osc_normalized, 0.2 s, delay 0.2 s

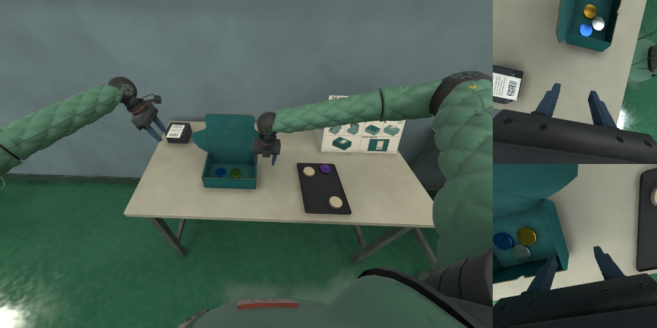R 685 -217 917, 0 0 -100, -25 -97 0, 66. L 842 205 1024, -8 -33 -94, -97 25 0, 51. Base. Head -12 48. Camera 143 -17 1552, 65 -14 -75, -21 -98 0

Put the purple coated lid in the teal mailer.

[-0.022, -0.329, 0.025, 0.000, 0.000, 0.000, -0.27, 0.000, 0.000, 0.000, 0.000, 0.000, 0.000, 0.08, 0.000, 0.000, 0.000, 0.000, 0.000]
